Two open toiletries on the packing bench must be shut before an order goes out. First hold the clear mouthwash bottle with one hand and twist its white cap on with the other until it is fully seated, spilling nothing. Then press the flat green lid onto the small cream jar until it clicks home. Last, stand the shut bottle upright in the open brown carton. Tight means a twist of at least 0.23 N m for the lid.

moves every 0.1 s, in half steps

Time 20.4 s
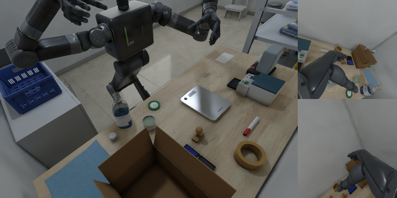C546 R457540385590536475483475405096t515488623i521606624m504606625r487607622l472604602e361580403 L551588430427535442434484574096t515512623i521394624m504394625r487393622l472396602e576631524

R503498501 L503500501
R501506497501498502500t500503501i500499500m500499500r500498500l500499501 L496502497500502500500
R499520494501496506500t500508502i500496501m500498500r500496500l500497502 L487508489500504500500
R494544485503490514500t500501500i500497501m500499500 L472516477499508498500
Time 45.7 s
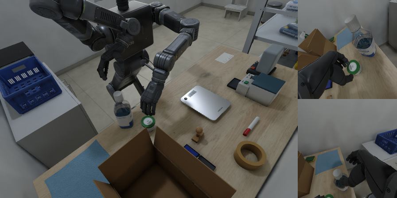C546 R453607389509574434401500486062t515509624i521585625m504586626r488586622l473588609e415534403 L490645377500600500561500579032t515477624i521429625m504429625r487430622l473428609e546596462

R502512492t501508500i500496500m500498500 L562458587e586470563
R506526481t500501500i500499500m500499500r500497500l500498500 L561460590
R508542468t500506500i500497500m500497500 L562460591i500501500
R512548462t500498500i500499500l500499500 L561462590
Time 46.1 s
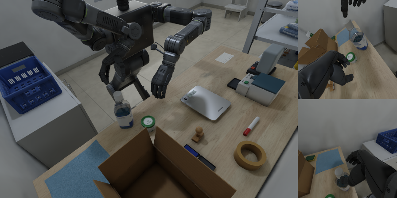C546 R454612385509574434401500486055t515513624i521583625m504584626r488583622l473585610e417536399 L503637395500600499561501579032t515476624i521430625m504430625r487430622l473428609e563591477

R511550460e521538464 L559462586
R510540468t500498500r500499500l500499500e513540464 L548468574
R505532475e507534471 L535476554
R502522483t500505500i500494500m500494500r500495500l500496500 L520486533
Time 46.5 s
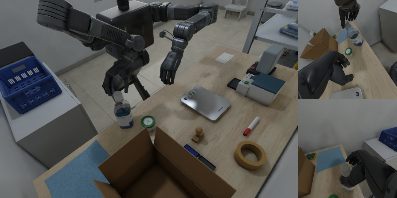C546 R456621378509575434401500487054t515512624i521582625m504582626r488582622l473584610e420543393 L513631409500600500561500579031t515476624i521430625m504430625r487430622l473428609e574589491

R501514488t500511500i500489500m500488500r500489500l500491500 L508492514
R500508496t500512500i500488500m500487500r500488500l500490499 L501498506
Rt500511500i500488500m500487500r500487500l500491499
R501498502t500506500i500489500m500501499r500489500l500489500
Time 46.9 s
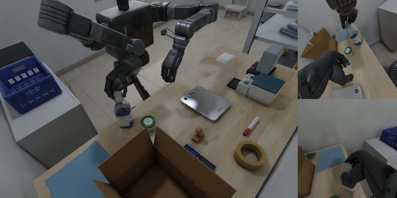C546 R456623376509574434401500486032t515522625i521569626m504570626r488569622l473573609e421545391 L514630411500600500562500579031t515476624i521430625m504430625r487430622l473428609e574589492

Rt500511498i500496499m501496498r500497499l500495500
Rt502525492i500492496m501493497
Rt502525492i499491496
Rt502521493r500496499
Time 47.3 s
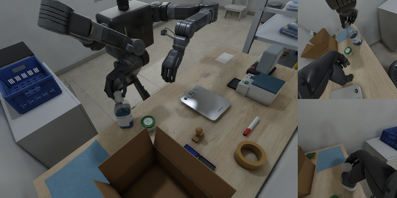C546 R456623376509575434401500486029t516526624i521569625m504572626r488566621l473567609e421545391 L514630411500600500562500579031t515476624i521430625m504430625r487430622l473428609e574589492

R500494504t502523492i499485496m500487496l500497500
R500482504t502527491i500483496m500486496
R501464502t502531489i500482495m500485496r501495499
R504436498t503533488
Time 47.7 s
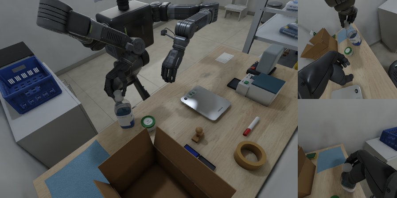C546 R457621375509575434401500486028t516525624i521567625m504570626r487564621l473565609e419543392 L514630410500600500562500579031t515476624i521430625m504430625r487430622l473428609e574589492

R504412495497498499500t503533487
R510398485497492499500e450476529
R514396475496488500500e450484525
R520396465495484498500
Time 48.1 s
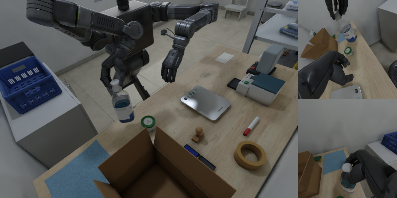C546 R458603372512574434402500482028t516526624i522567625m503570626r488564621l473565609e410539398 L514630411500600500562500579031t515476624i521430625m504430625r487430622l473428609e574589492

R523396458493480499500
R525398457492478498500
R524396456492478498500
R524400456492478498500
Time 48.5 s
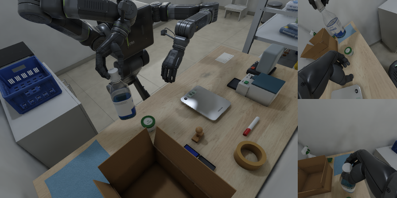C546 R463585364522571433405501470028t516526624i522567625m503570626r488564621l473565609e402536402 L514630410500600500562500579031t515476624i521430625m504430625r487430622l473428609e574589492

R524404451492478498500e479500507
R526412443492474498500e483508498
R530420432492472498500
R534436423494468497500
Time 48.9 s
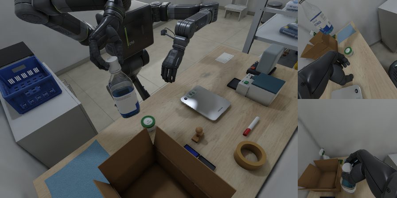C546 R469567352534569435411500454028t516526624i522567625m503570626r488564621l473565609e398537403 L514630411500600500562500579031t515476624i521430625m504430625r487430622l473428609e574589492

R537452417494468497500
R538472410496466497500t501532488i499482494m501485495
R541486403496464497500
R544496400497464499500e514536463
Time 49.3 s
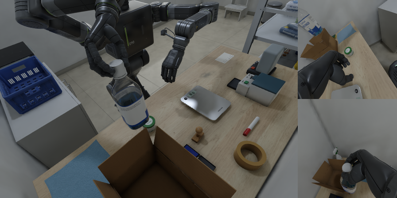C546 R478559331550567445426500433028t516526624i522567625m503570626r488564621l473565609e399541399 L514630411500600500562500579031t515476624i521430625m504430625r487430622l473428609e574589492

R544502400497466499500
R543514407499470498500
R542526417499476498500
R539546432499486498500
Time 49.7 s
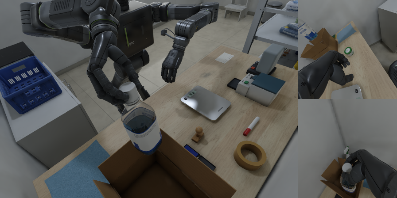C546 R486562312560567456441500419028t515526624i522567625m504570626r488564621l473565609e405547392 L514630410500600500562500579031t515476624i521430625m504430625r487430622l473428609e575589492

R535562443
R533574451500498500500
R530570455e541534471
R523552467
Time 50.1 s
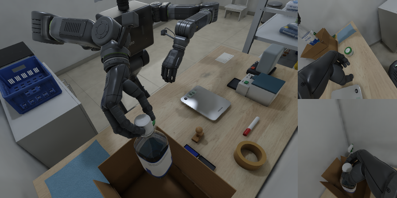C546 R493576300561567458444500417028t515525624i522567625m504570626r488564621l473565609e413552387 L514630411500600500561500579031t515476624i521430625m504430625r487430622l473428609e575589492

R514534479
R506512494
R501500502
hold
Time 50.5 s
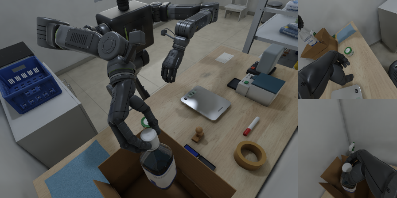C546 R495581297561567458444500417028t515525624i522567625m504570626r488564621l473565609e416555385 L514630410500600500562500579031t515476624i521430625m504430625r487430622l473428609e575588492

hold
hold
hold
hold
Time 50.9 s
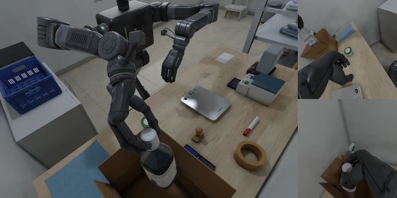C546 R495581297561567458444500417028t515526624i522567625m504570626r488564621l473565609e416555385 L514630410500600500562500579031t515476624i521430625m504430625r487430622l473428609e575589492

hold
hold
hold
R502512504501500502500
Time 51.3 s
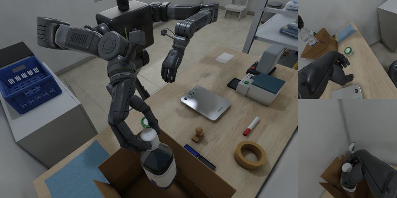C546 R495581297561567458444500417028t515525624i522567625m504570626r488564621l473565609e416555385 L514630411500600500562500579031t515476624i521430625m504430625r487430622l473428609e575589492

R506534499
R512566496503500505500
R514586492503500505500
R516602492506500506500e528538480
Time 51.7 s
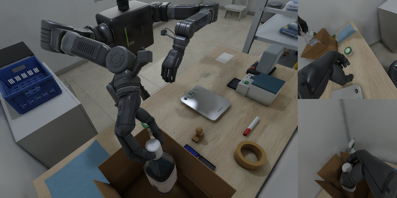C546 R497594295559570459444500417028t515526624i522567625m504570626r488564621l473565609e419558383 L514630411500600500562500579031t515476624i521430625m504430625r487430622l473428609e575589492

R515604490506500506500e530544480
R514596492504500507500e531544481
R511584494503500505500e531536486
R506562499502500504500i498482494m501485494
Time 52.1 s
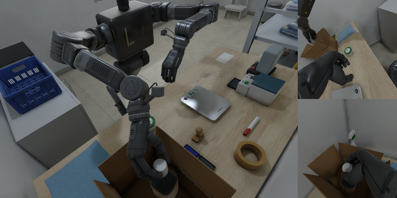C546 R500615293556574462444500417028t515526624i522567625m504570626r488564621l473565609e425566380 L514630410500600500562500579031t515476624i521430625m504430625r487430622l473428609e575589492

R502544504
R500524504
R500516504t501525492i500487496m501488496r500498500
R499504503t500509498i500495499m500496499r500499500
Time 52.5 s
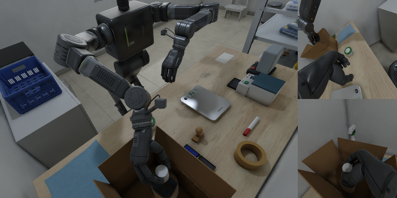C546 R500622292556574462444500417028t515525624i520567625m504570626r488564622l473565609e427569379 L514630411500600500562500579031t515476624i521430625m504430625r487430622l473428609e575589492

R499502503500498500500t500499500i500501500m500501500r500501500l500501500
Rm500502500r500502500l500502500
Rt500499500i500502500m500502500r500503500l500503500
Ri500502500m500502500r500503500l500503500
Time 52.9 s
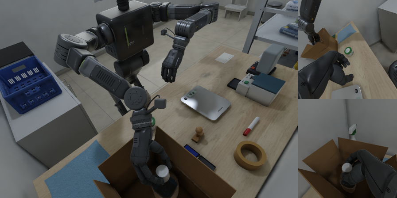C546 R500622292556574463445500417033t516522624i521569626m504572626r488566622l473566609e427569379 L514630411500600500562500579031t515476624i521430625m504430625r487430622l473428609e574589492

R497498504t499495500i500505500m500505500r500507500l500507500
Rt499489500i500510500m500509500r500511500l500512500
Rt499483499i500514500m500513499r500515500l500517500
Rt499488499m500509499r500513500l500512500
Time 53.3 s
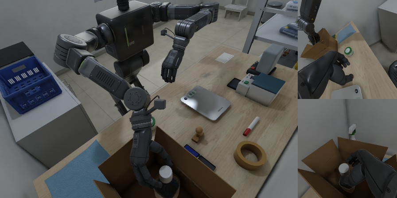C546 R500623292556574463444500417054t515511624i521580626m504582626r487578622l473580609e426569379 L514630411500600500562500579031t515476624i521430625m504430625r487430622l473428609e574589492

Rt500496500m500504500
R502494504l500502500
Rt500502501m500499500l500502500
hold
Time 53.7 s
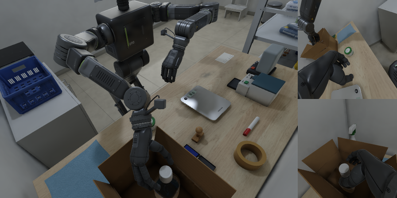C546 R500622292556574463444500417064t515507624i521585626m504586626r487586622l473587609e426569379 L514630411500600500562500579031t515476624i521430625m504430625r487430622l473428609e574589492

Rt500501500
hold
hold
R490478512
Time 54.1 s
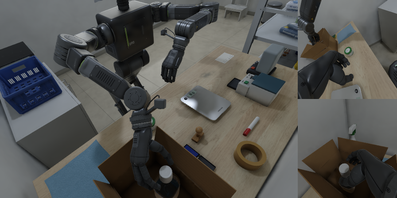C546 R500622292556574463444500417062t515508624i521585626m504585625r487586622l473588609e426569379 L514630411500600500562500579031t515476624i521430625m504430625r487430622l473428609e574589492

R480456518500502500500
R465426528
R457408534e440464516
R453398536
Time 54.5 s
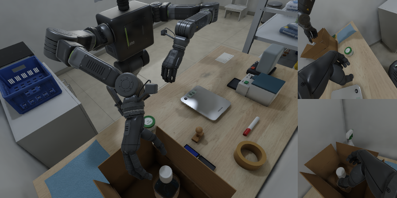C546 R494610297556574462444500417062t515508624i521585626m504585625r487586622l473588609e418562381 L514630411500600500562500579031t515476624i521430625m504430625r487430622l473428609e575589492

R456400532
R467416527
R476438519
R488468511
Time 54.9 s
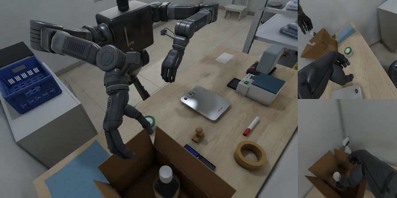C546 R487594302556574462444500417062t515508624i521585626m504585625r487586622l473588609e408556385 L514630411500600500562500579031t515476624i521430625m504430625r487430622l473428609e575589492

R496486505 L501498502
hold
hold
hold
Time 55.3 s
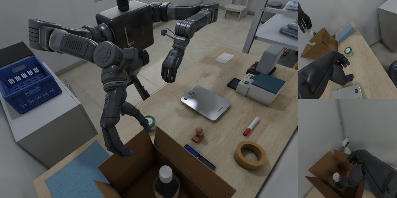C546 R486592302555574462444500417062t515508624i521585626m504585625r487586622l473588609e408556386 L514630410500600500562500579031t515476624i521430625m504430625r487430622l473428609e574589492

hold
hold
hold
hold
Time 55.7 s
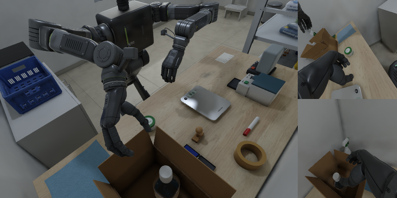C546 R486592302556574462444500417062t515508624i521585626m504585625r487586622l473588609e408556386 L514630411500600500562500579031t515476624i521430625m504430625r487430622l473428609e574589492

hold
hold
hold
hold
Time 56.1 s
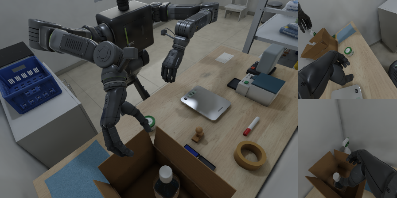C546 R486592302556574462444500417062t515508624i521585626m504585625r487586622l473588609e408556386 L514630410500600500562500579031t515476624i521430625m504430625r487430622l473428609e574589492

done
